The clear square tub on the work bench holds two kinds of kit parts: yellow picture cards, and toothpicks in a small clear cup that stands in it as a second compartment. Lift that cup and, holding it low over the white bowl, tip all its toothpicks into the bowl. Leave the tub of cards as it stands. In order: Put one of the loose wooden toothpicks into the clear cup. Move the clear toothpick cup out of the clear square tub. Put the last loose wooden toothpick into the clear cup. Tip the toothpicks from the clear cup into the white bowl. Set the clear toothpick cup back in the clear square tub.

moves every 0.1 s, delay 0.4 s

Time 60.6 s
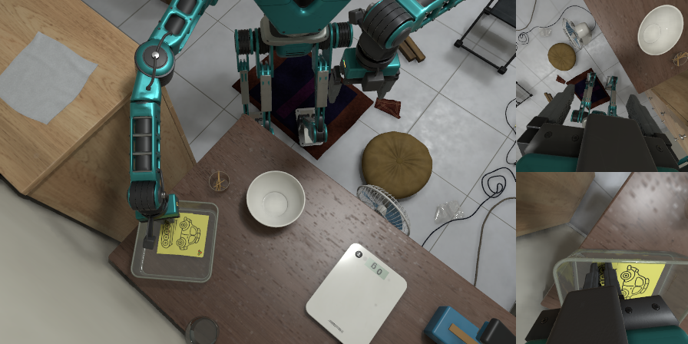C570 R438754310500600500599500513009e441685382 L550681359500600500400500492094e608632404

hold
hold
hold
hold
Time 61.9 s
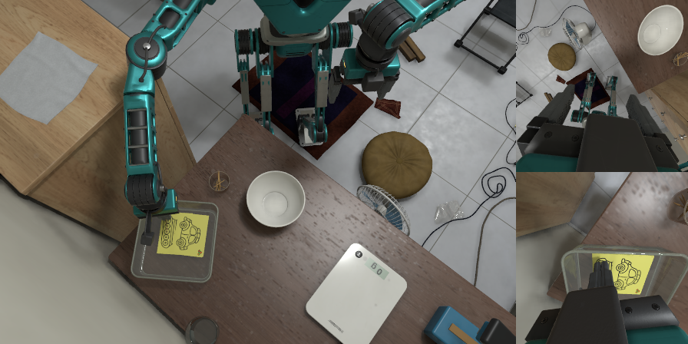C570 R440742311499600499599501516001e434676386 L550681359500600500400500492094e608632404

R513489507495471511500e490489511
R511491507495471512500e493488508
R512492507496471513500
R512494507497472514500
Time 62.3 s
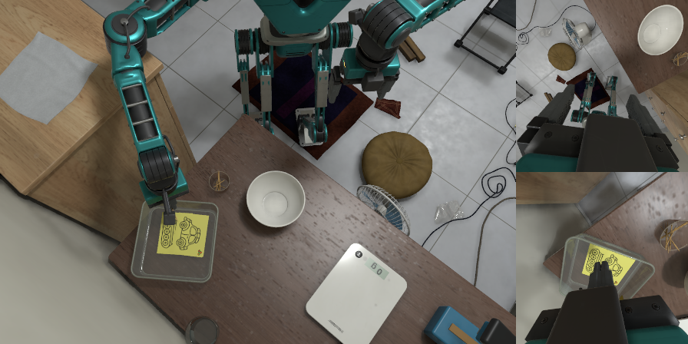C570 R445732314490598485584516551001e426670392 L550681359500600500400500492094e608632404

R512495506497472515500
R511496507498473516500
R512497507498473517500
R512498507499474518500
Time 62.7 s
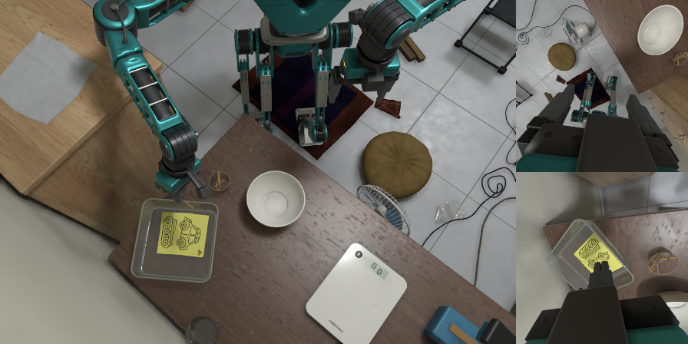C570 R451728317481594472549534580001e423666396 L550681359500600500400500492094e608632404

R512499507500475519500
R512500507500475520500
R512501508501476521500e508492496
R512502508502477521500e511490494
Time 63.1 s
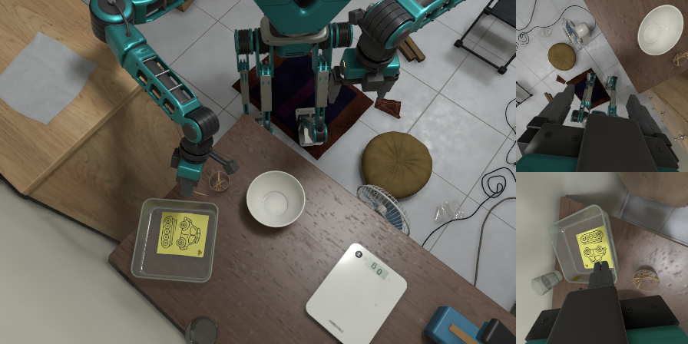C570 R456727320472587458501544590001e423664397 L550681359500600500400500492094e608632404

R513503507502478522500e509498493
R513504508502479523500e509505491
R512506508503480522500
R511507507503484519500
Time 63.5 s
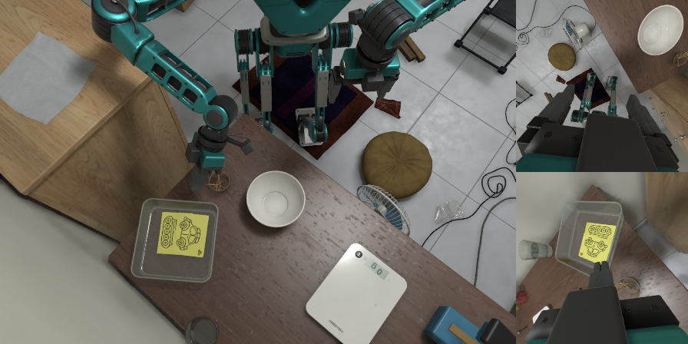C570 R461727324464577447455535582001e426660395 L550682359500600500400500492094e608632404

R509507506502488516500e511503491
R507507504501493509500e507508493
R504506503501498503500e502509496
R502503501500500501500 L500500500
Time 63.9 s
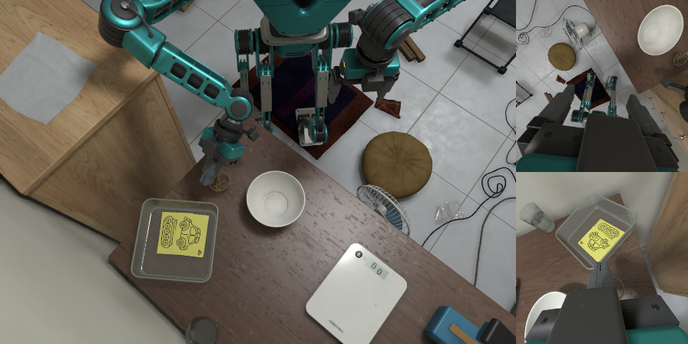C570 R467729327458566438423511563001e431661391 L550681359500600500400500492094e608632404

hold
hold
hold
R500504501
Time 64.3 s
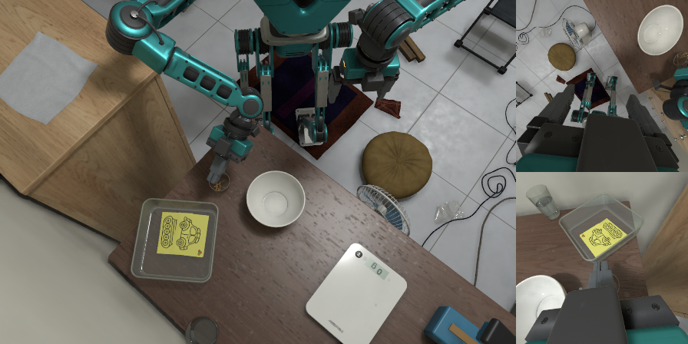C570 R470732329456562435417500556001e433664389 L550681359500600500400500493094e608632404

R500509501499500501500
R500513501498499502500
R500515501497499502500
R500516501496500502500
R500514501
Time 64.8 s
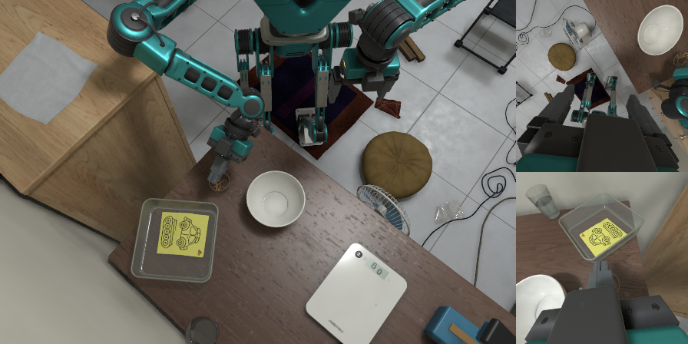C570 R470733329456562435417500556001e433665388 L550681359500600500400500492094e608632404

R500510501499500501500
R500505500499499500511
hold
R500501500500500500500
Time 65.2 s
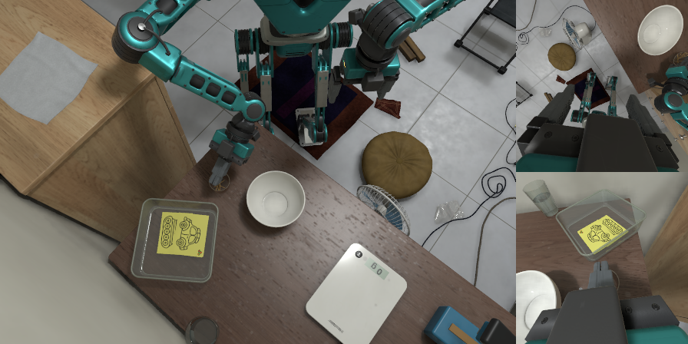C570 R470740329454557432417500556001e436669386 L550681359500600500400500492094e608632404

hold
hold
hold
hold
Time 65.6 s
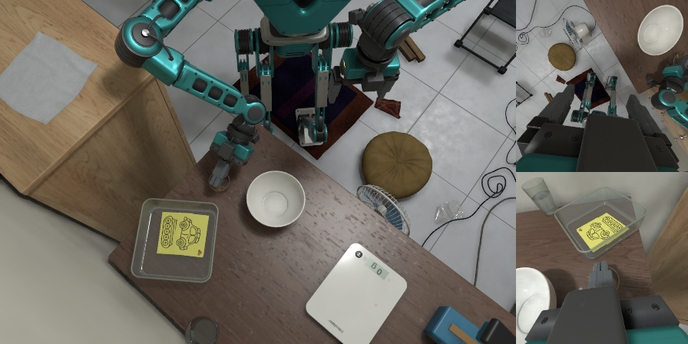C570 R470742329455556431417500555007e436670385 L550681359500600500400500492094e608632404

hold
R500493500500500500510
R500486499500502499500
R498482494503507492500
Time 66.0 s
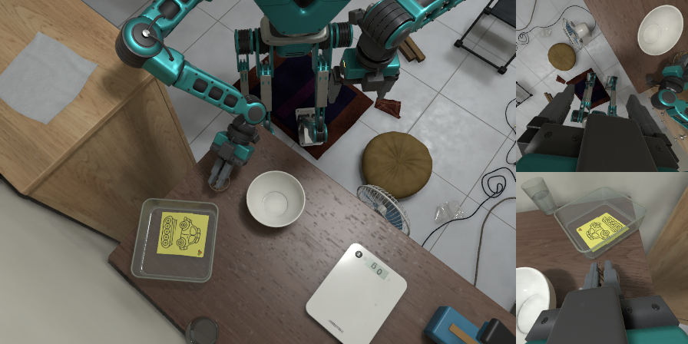C570 R470742329454556431417500555012e436670385 L550681359500600500400500492094e608632404

R496481488506514485500
R493485484507518482500
R492490482507520482500
R491494480508522483500
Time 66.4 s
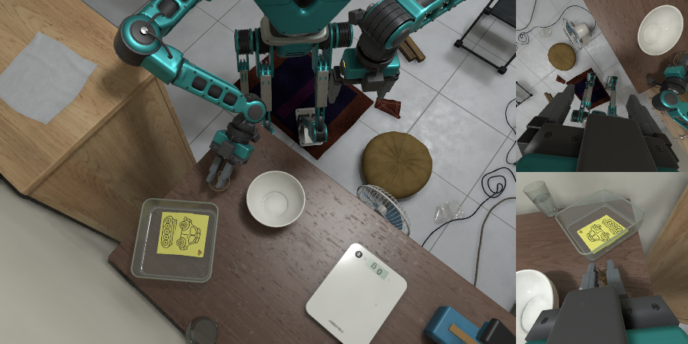C570 R470738329454558433418502557022e434668387 L550681359500600500400500492094e608632404

R492497479508523484500
R492500479508523486500
R491502480508524487500
R492504481508524489500
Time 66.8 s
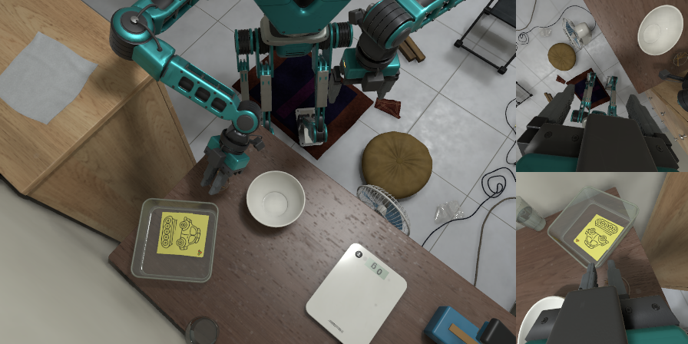C570 R466732321455576453440514579022e434667387 L550681359500600500400500492094e608632404

R492505481508524491500
R493507484507521493500
R494509488506518494500
R495510492505514496500
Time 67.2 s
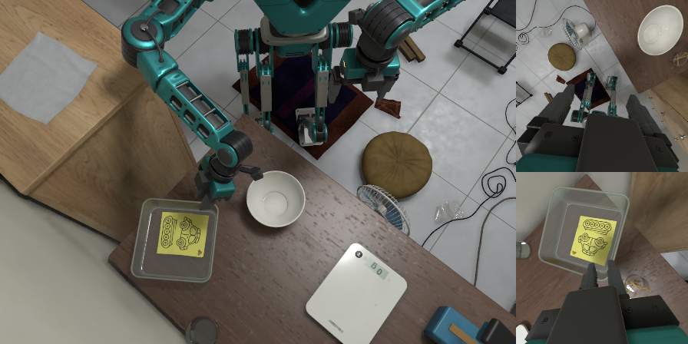C570 R462732312461590479477512596022e443671382 L550681359500600500400500492094e608632404

R497509495503508499500
R498506497501503500500
R499502499
hold
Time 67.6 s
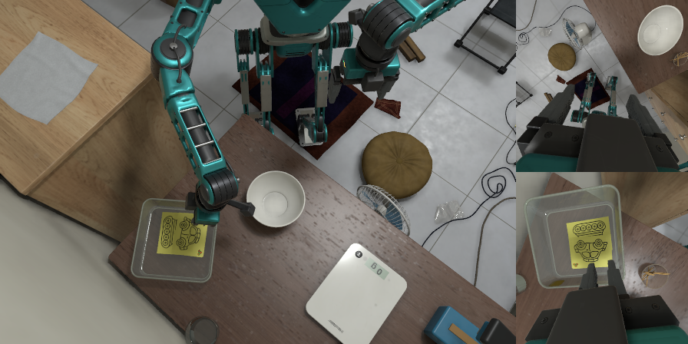C570 R460736306469595501508502600022e458678376 L550681359500600500400500492094e608632404

hold
R499504500
R500510500
R500516499
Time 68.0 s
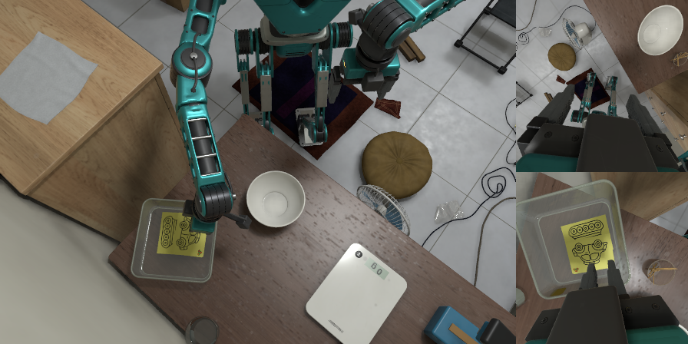C570 R460738305470595504512500599022e462679375 L550681359500600500400500492094e608632404

R500519499499500500500
R500521500
R500520499
R500517499500500501500
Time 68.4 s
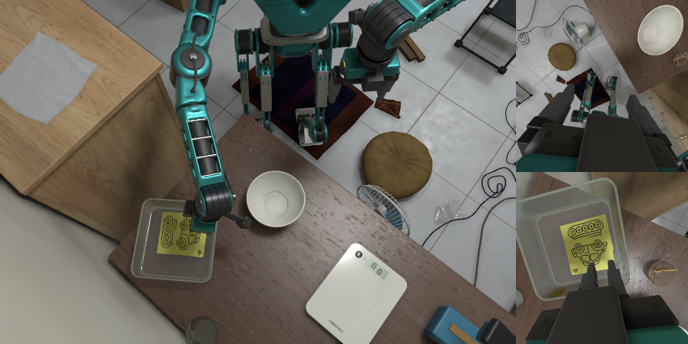C570 R459741305469595504512500599022e463682375 L550681359500600500400500492094e608632404

R501513500
R500509500
R500506499
R499503500
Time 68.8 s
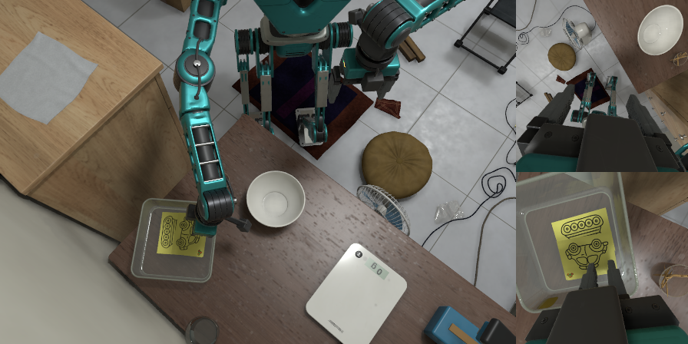C570 R459750305469595504512500599022e465686375 L550681359500600500400500492094e608632404

R497502500
R493502501500499500500
R491502501
R489502501500499500500
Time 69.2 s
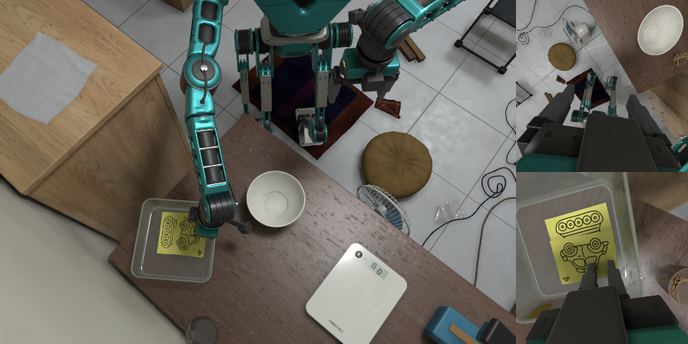C570 R459753305469595503512501599022e466688375 L550681359500600500400500492094e608632404

R489502501
R488502502500499500500
R488502502500498500500
R489502501
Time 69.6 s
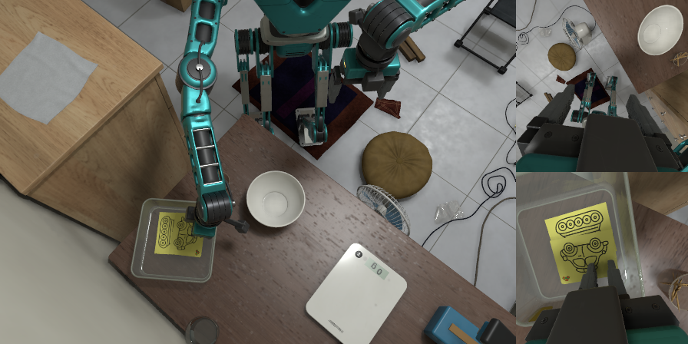C570 R457753305469595503511501599022e462687375 L550681359500600500400500492094e608632404

R490502501
R492502501
R494502501500499500500
hold
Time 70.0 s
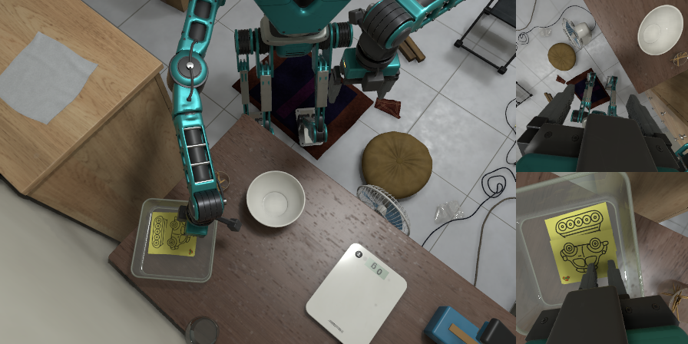C570 R452753306469595502509501600022e458687376 L550681359500600500400500492094e608632404

hold
R499502500
hold
hold
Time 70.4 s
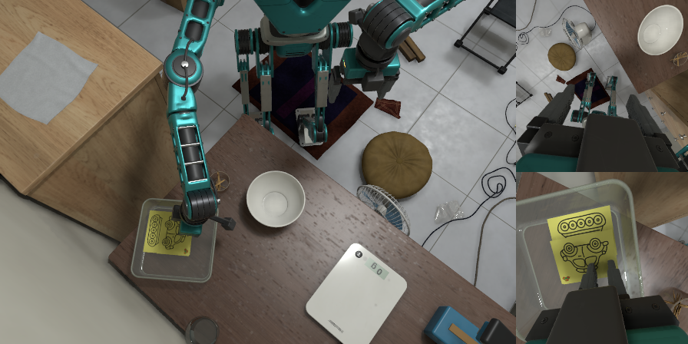C570 R449753306469595501508501600022e456686377 L550681359500600500400500492094e608632404

R498502501
R495502501
R492502501
R490501501
R490501502
R490502502
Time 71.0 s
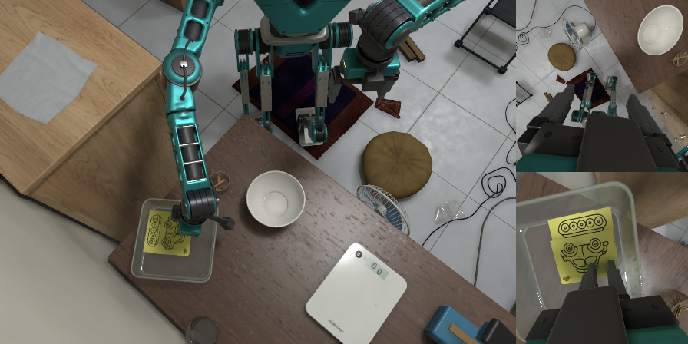C570 R449753306469595501508501600022e455686377 L550681359500600500400500492094e608632404

R490502501
R491502501
R492502501
R495501501
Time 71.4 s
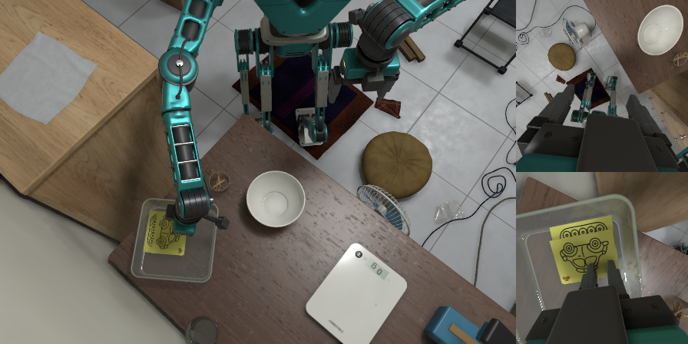C570 R445753307469595501508501600022e452686377 L550681359500600500400500492094e608632404

R497499501
R498496501
R497493500
R497492500
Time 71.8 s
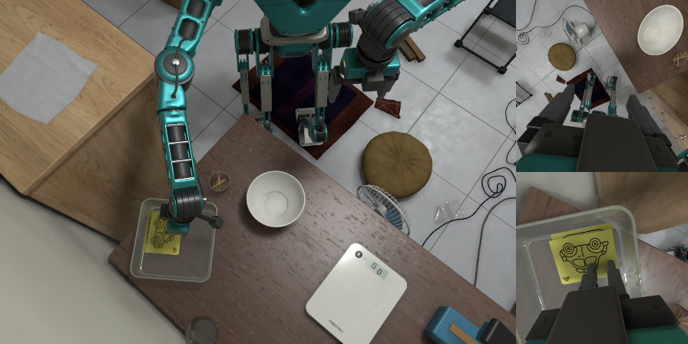C570 R442753307469595501508501600022e451686378 L550681359500600500400500492094e608632404

R498495500
hold
hold
R498504501501500500500
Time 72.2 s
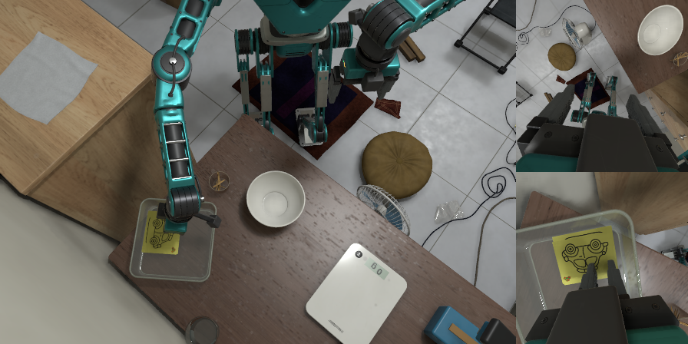C570 R441751307469595502508501600022e450685378 L550681359500600500400500492094e608632404

R497508503
R498509502
R499506501
R500503500
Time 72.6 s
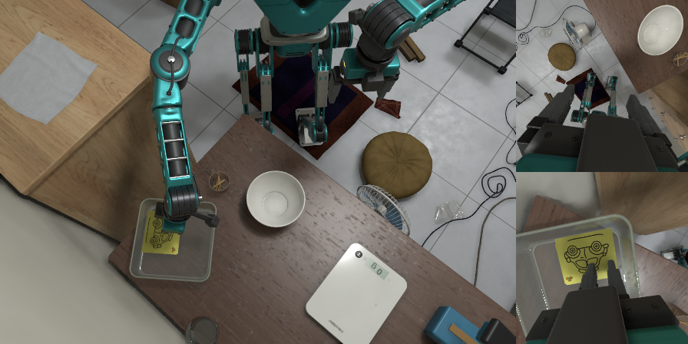C570 R440751307469595502508500600022e450685378 L550681359500600500400500492094e608632404

hold
R502503500
R504503499501500499500
R507503498
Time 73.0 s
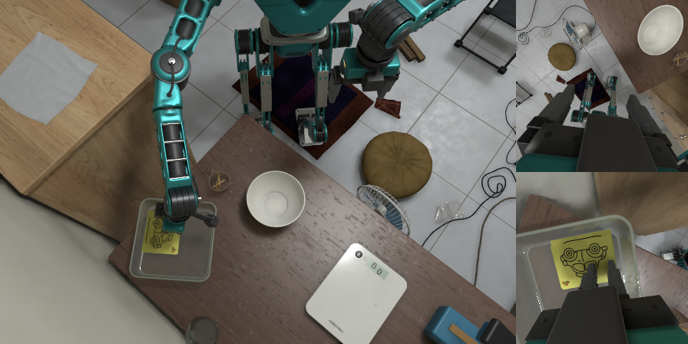C570 R439753308469595502508500600022e450686378 L550681359500600500400500492094e608632404

R510503497500498499500
R511503497500493499500
R509503497500488499500
R506503497500485500500
R503503497501484500500
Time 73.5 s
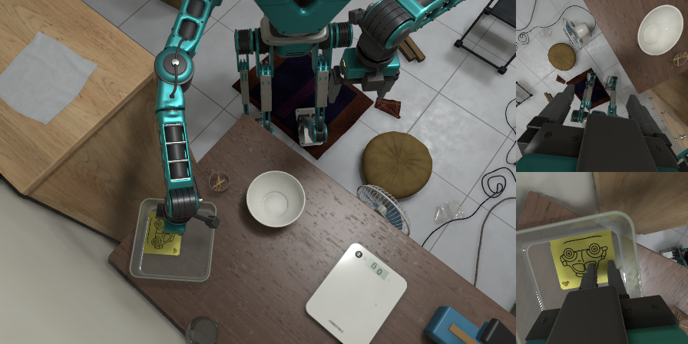C570 R441753307470595503508500600022e452686378 L550681359500600500400500492094e608632404

R501503498501484499500
R500503498500484499500
R499503499500485499500
R498503499501485499500
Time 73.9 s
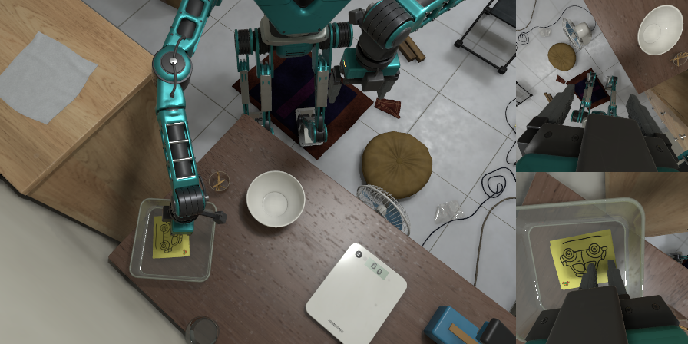C570 R445753306470595497490500599022e449685378 L550681359500600500400500492094e608632404

R497503499501484500500
R497503499500484500500
R496503500501485499500
R495503500501485499500
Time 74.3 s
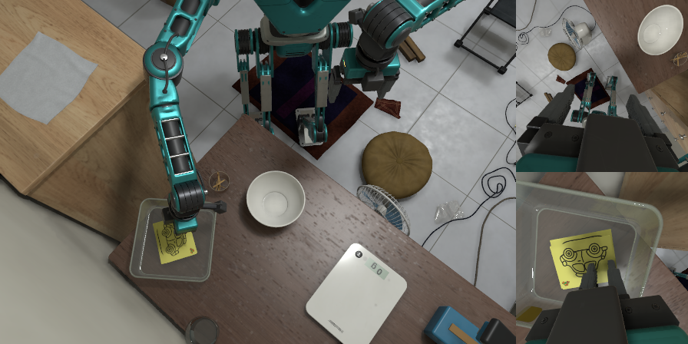C570 R445753305473596491467500594022e444684380 L550681359500600500400500492094e608632404

R495503500500484500500
R495503500500484500500
R494503500501485500500
R494503500501485500500
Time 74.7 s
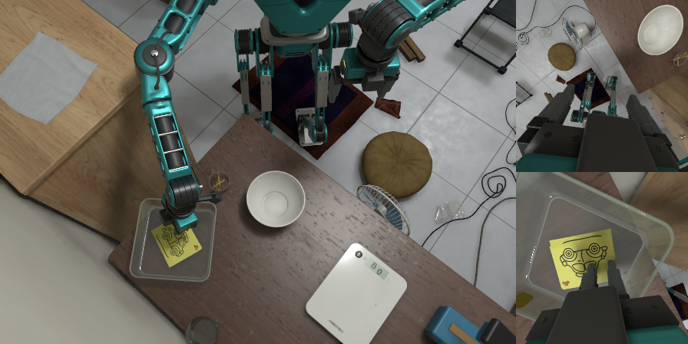C570 R444753304477596485446500584022e439684383 L550681359500600500400500492094e608632404

R495503500501484500500
R494503501501484500500
R494503501501485500500
R494503501501485500500
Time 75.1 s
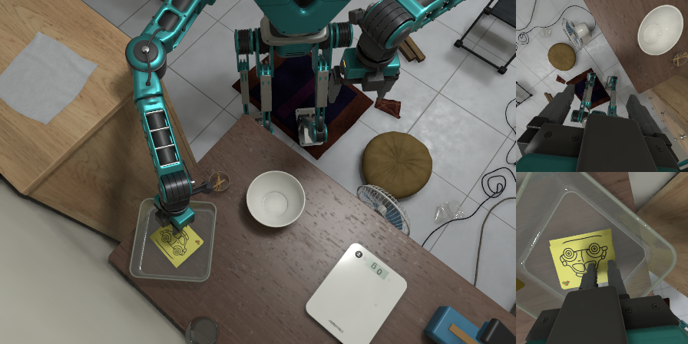C570 R442753304481596480428500569022e435684385 L550681359500600500400500492094e608632404

R494503502501485500500
R494503503501485500500
R493503504501485500500
R494503504501485500500
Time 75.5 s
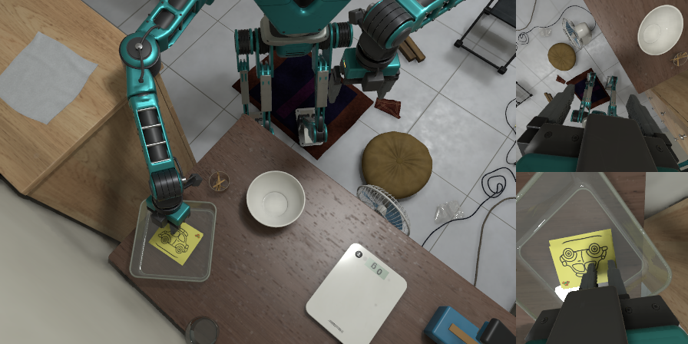C570 R440753304487597477414500550022e432684387 L550681359500600500400500492094e608632404

R494503505501485500500
R494503507501486500500
R493503508501489500500
R494503508501492500500
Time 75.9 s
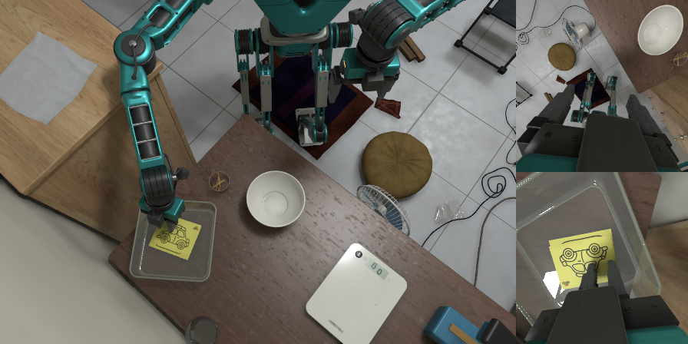C570 R437753305492597476404500529022e428684390 L550681359500600500400500492094e608632404

R496503507501495500500
R498503505
R499500503
R499497501
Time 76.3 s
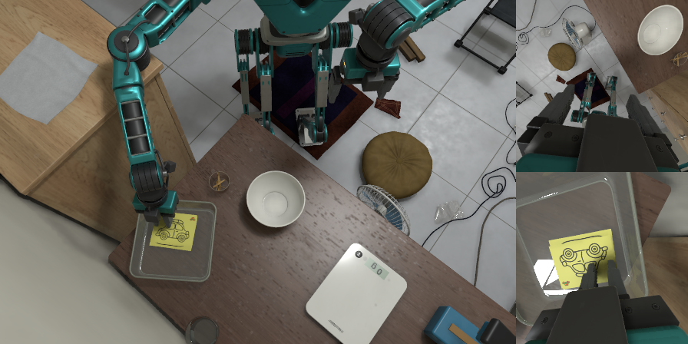C570 R435753308497597476401500511022e425685393 L550681359500600500400500492094e608632404

R499493500e500493499
R500490500
R501493500
R500498500
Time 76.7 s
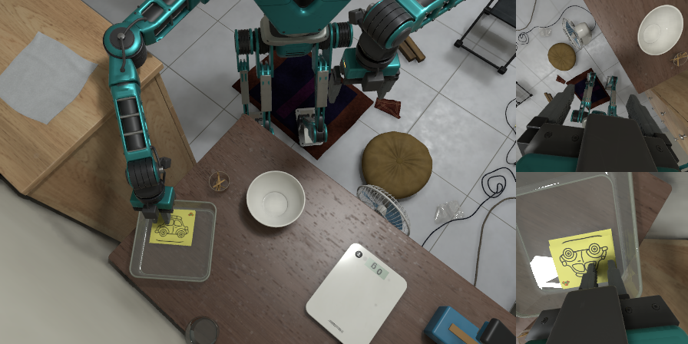C570 R434753309498597476400500508022e423684394 L550681359500600500400500492094e608632404

hold
hold
R501493500
R502485501500500500503
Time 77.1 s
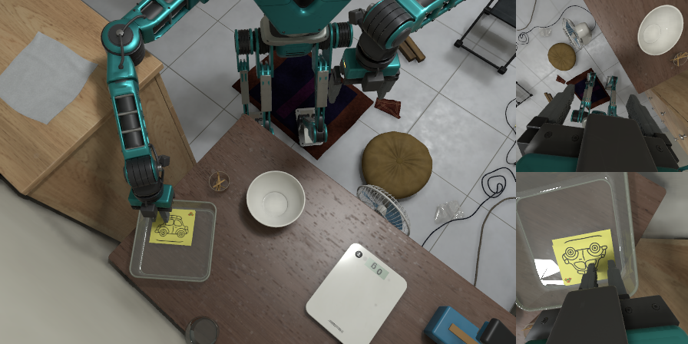C570 R434750309498597476400500508022e423682394 L550681359500600500400500492094e608632404

R508475506500501500500
R516468511499503500516
R523469516495505501500
R528476521492507503519
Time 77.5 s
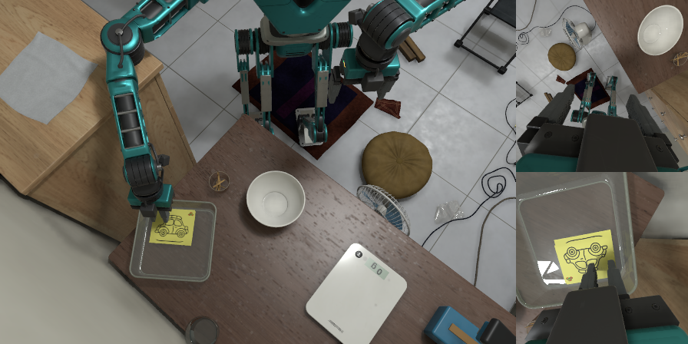C570 R435746310498597476400500508022e423681394 L550681359500600500400500492094e608632404

R531484523490509504500
R533490524489509503519
R533494525488509503500
R533497525488509503519
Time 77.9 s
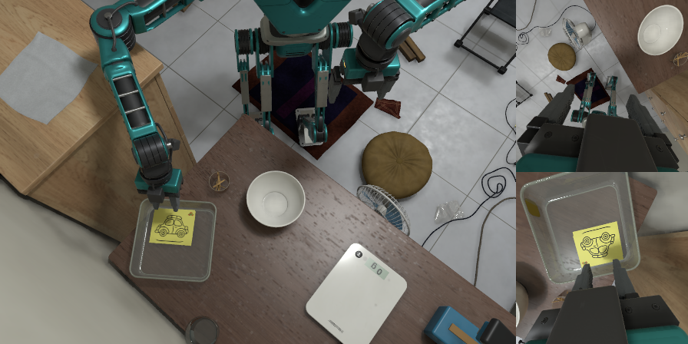C570 R444734316494595469401498516047e417675400 L550681359500600500400500492094e608632404

R534502525488508502500
R533505525489507502520
R530507523490506502500
R526509519492505501500e514501485
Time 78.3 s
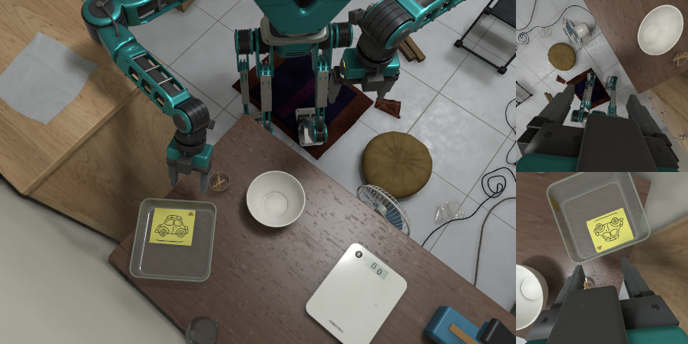C570 R459730327483587454405497530075e415674403 L550681359500600500400500492094e608632404

R518509513495504501500
R510505508497502500500
R505503504
R501501501500500500500
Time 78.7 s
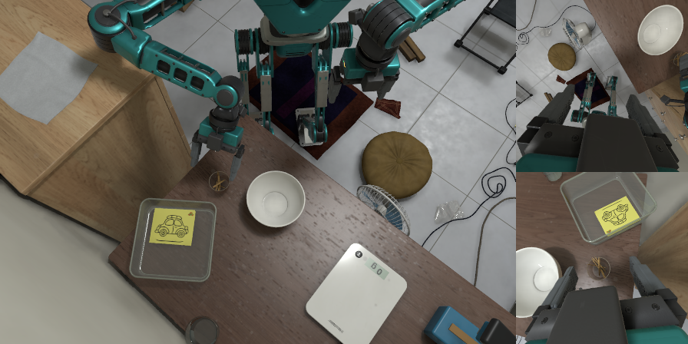C570 R473733337476578443408499539094e420675397 L550681359500600500400500493094e608632404

hold
hold
R497506495500500500490
R495512489500500501482
